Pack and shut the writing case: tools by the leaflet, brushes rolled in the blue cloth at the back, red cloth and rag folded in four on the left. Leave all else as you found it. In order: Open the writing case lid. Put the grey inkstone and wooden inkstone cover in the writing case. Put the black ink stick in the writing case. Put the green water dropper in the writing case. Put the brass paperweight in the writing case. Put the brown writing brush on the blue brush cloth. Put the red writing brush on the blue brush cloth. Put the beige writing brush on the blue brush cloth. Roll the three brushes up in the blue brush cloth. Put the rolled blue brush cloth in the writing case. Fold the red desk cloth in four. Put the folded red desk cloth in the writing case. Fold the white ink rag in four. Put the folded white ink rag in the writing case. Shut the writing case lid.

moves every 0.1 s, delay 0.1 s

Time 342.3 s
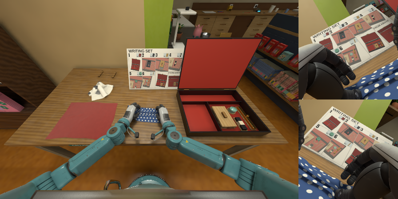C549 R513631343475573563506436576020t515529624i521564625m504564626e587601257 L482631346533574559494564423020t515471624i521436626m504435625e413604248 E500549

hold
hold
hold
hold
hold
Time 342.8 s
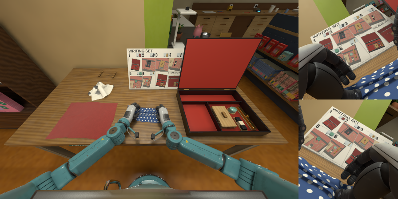C549 R513631343475573563506436576020t515529624i521564625m504564626e587601257 L482631346533574559494564423020t515471624i521436626m504435625e413604248 E500549

hold
hold
hold
hold
hold
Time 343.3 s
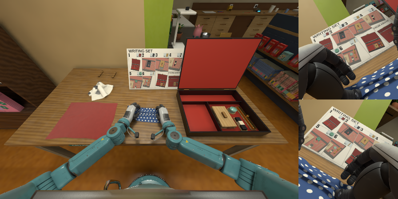C549 R513631343475573563506436576020t515529624i521564625m504564626e587601257 L482631346533574559494564423020t515471624i521436626m504435625e413604248 E500549

hold
hold
hold
hold
hold
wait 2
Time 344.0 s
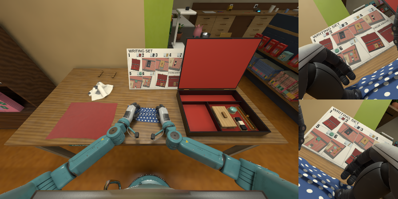C549 R513631343475573563506436576020t515529624i521564625m504564626e587601257 L482631346533574559494564423020t515471624i521436626m504435625e413604248 E500549

hold
hold
hold
hold
hold
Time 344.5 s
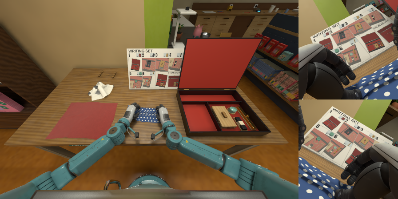C549 R513631343475573563506436576020t515529624i521564625m504564626e587601257 L482631346533574559494564423020t515471624i521436626m504435625e413604248 E500549

hold
hold
hold
hold
hold
